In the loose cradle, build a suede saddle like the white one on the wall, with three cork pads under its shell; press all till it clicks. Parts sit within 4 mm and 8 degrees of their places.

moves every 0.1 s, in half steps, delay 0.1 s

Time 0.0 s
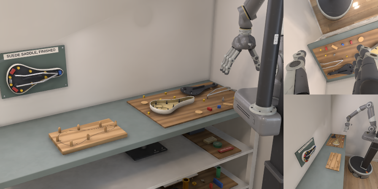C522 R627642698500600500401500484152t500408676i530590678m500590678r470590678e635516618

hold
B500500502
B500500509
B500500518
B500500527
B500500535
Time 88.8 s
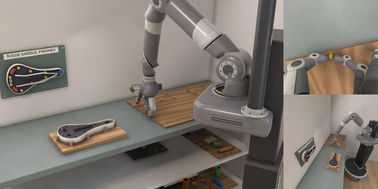C522 R509697681500600500475500597015t500479658i530625657m500518660r470625657e523545628

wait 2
Rt500505500m500495500
hold
Rm500495500
Rt500504500m500495500
Rm500495500
Rt500499499m500499499
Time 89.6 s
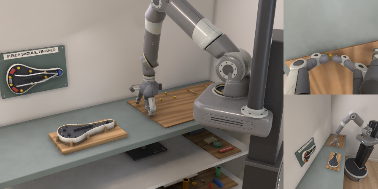C522 R509696681500600500475500597005t500484658i530625657m500513661r470625657e523545628

Rt500501498i500497503m500496497r500498502
Ri500493506r500495504
R500492500t500503498i500493506m500496498r500494505
R500476500t500504498i500492506m500495498r500494505
R500458500i500492506r500492506
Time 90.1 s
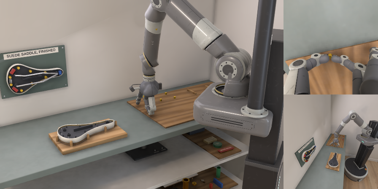C522 R509694681500600500475500597004t500484657i530617663m500512659r470619662e524544627

R500442500t500505498i500492506m500493497r500492506
R500442500i500492505r500493505
R500458500t500506498i500493504m500491496r500493505
R500478500t500506497i500493504m500491495r500493504
R499492502t500507497i500492504m500490495r500494503
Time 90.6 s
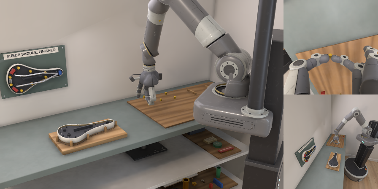C522 R509682681500600500475500597004t500484658i530606671m500512660r470608670e527537622

R500498500t500507496i500492504r500495503
Ri500493503r500494503
R500500500
hold
Ri500498501r500496502
hold
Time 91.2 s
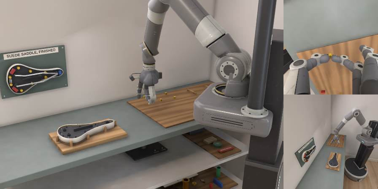C522 R509682681500600500475500597004t500484658i530596675m500512660r470598675e528536621

hold
R495486496500502500500
R489474490500508500500
R471474478500522500500
R451484462500534500500
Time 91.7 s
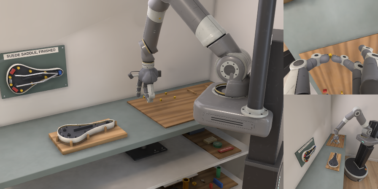C522 R506677679500600500483500599004t500484658i530595676m500512660r470596676e527535617

R430494446500548500500
R418498435500558500500
R411500430500562500500
R409502429500564500500e450530417
R409500429500564500500
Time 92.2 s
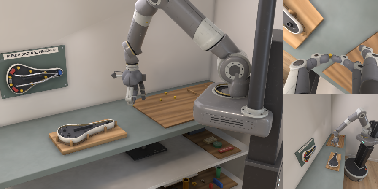C522 R486677664500600500530500595004t500484658i530595676m500512660r470596676e518538602

R408500427500564500500
R409500429500564500500
R411500430500564500500
R413502431499562502500
R418502435499558502500
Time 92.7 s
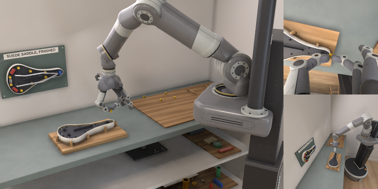C522 R458677642501600500583500555004t500484658i530595676m500512660r470596676e506551577

R432508447500548500500
R450516461502536501500
R471522478501520503500
R488520492499508502500
R498512499
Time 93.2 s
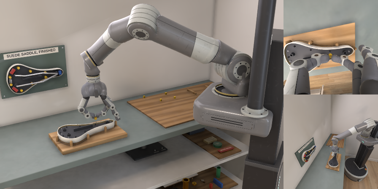C522 R446680633501600501596499529004t500484658i530595676m500512660r470596676e502560569

R500504500
R500502500
hold
hold
hold
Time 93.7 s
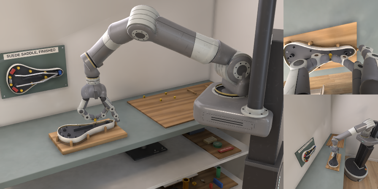C522 R446682633500600500596500529004t500484658i530595676m500512660r470596676e501561569

hold
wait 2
R500510500500502500500
R500520500
R500522500500502500500
R500518500
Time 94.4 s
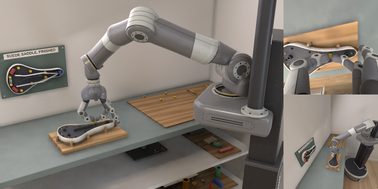C522 R446684633500600500596500528004t500484658i530595676m500512660r470596676e500562569

R500510500
hold
R502500501
hold
hold
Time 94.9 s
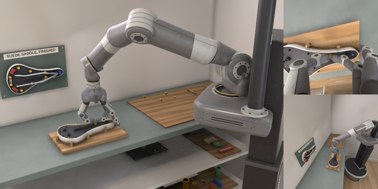C522 R446686633500600500596500528004t500484658i530595676m500512660r470596676e500564569

hold
Rt500503498m500495498
Rt500499500m500499500
Rt500498500m500502500
Rt500497500m500503500
Rt500497500i500507497m500505500r500507497
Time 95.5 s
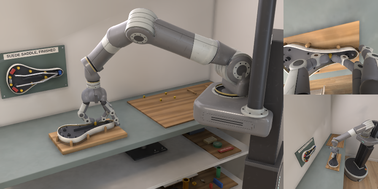C522 R446686633500600500596500528007t500483658i530595676m500513660r470596676e500564569

Ri500516491r500517490
Ri500517490r500516490
Ri500516490r500514490
R500496500i500512491r500513490
R500488500i500510492r500510492
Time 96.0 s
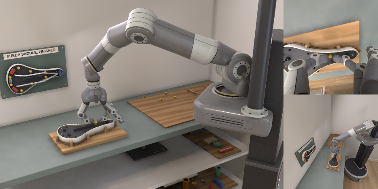C522 R446686633500600500596500528012t500481658i530615665m500516660r470615664e500564569

R500484500i500508494r500507494
R503488499
R510496502502500496500
R521500507502500492500
R521504507502500492500r500501500
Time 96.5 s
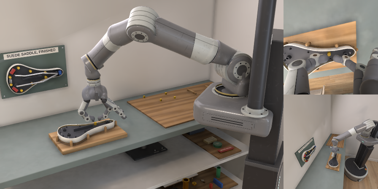C522 R448684633502600501596498528012t500481658i530625657m500516660r470624657e501562569

R512510503
R504516500501500498500
R500522500
R496528500
R498536499t500499502
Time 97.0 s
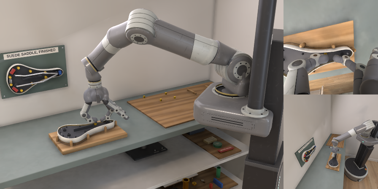C522 R449686634504600501596495528010t500483655i530624657m500516660r470625657e500564569

R502536501
R504532500t500495507
R508522502
R510508502t500492511
R510492502t500491512
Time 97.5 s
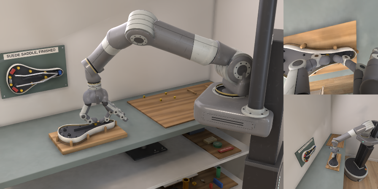C522 R449688634503600501596497527007t500486652i530624657m500516660r470625657e499565569

R508478502t500490511e505494489
R504468500500500500500t500491508e510484492
R501464498499500506500t500497502e516468499
R502470501497500507500t500503496e514470504
R502482501t500505495
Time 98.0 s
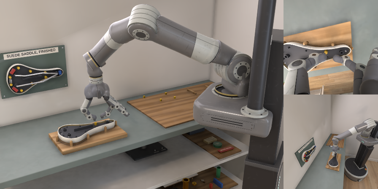C522 R450680634501600501596499527016t500477663i530624657m500516660r470625657e502560568

R500494500t500504496
R500498500500500500500
hold
hold
hold
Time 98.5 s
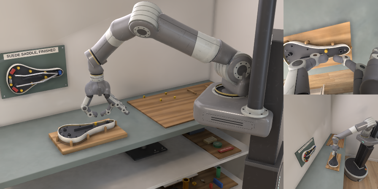C522 R450679634500600500596500527012t500481658i530624657m500516660r470625657e503558568

hold
hold
R508494510t500498500m500502500
R520488524500498500500
R536488545
